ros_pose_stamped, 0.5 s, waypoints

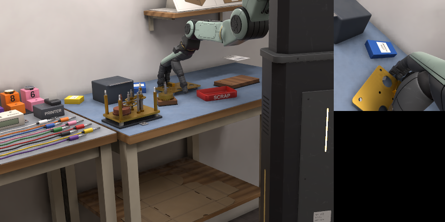R 668 232 20, 1 -2 -100, 83 56 0, 115, tips 19 -12 148, 28 123 150, 5 126 150, -16 124 145. Base. Camera -1268 537 510, 95 -14 -29, -15 -99 -4
pose: {position: {x: 0.6677, y: 0.2325, z: 0.0196}, orientation: {x: 0.467, y: 0.884, z: -0.007, w: 0.008}}
gripper: {position: 0.1152}
thumb: {thumb_x: 0.0191, thumb_y: -0.0120, thumb_z: 0.1477}
index: {index_x: 0.0279, index_y: 0.1233, index_z: 0.1496}
middle: {middle_x: 0.0050, middle_y: 0.1258, middle_z: 0.1500}
ring: {ring_x: -0.0164, ring_y: 0.1245, ring_z: 0.1455}
base: {forward: 0.0000, left: 0.0000, turn_left: 0.000}

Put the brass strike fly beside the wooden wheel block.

pose: {position: {x: 0.6575, y: 0.2378, z: 0.0543}, orientation: {x: 0.467, y: 0.884, z: -0.007, w: 0.008}}
thumb: {thumb_x: 0.0192, thumb_y: -0.0125, thumb_z: 0.1475}
index: {index_x: 0.0269, index_y: 0.1255, index_z: 0.1491}
middle: {middle_x: 0.0051, middle_y: 0.1266, middle_z: 0.1499}
ring: {ring_x: -0.0163, ring_y: 0.1262, ring_z: 0.1454}
base: {forward: 0.0000, left: 0.0000, turn_left: -0.001}
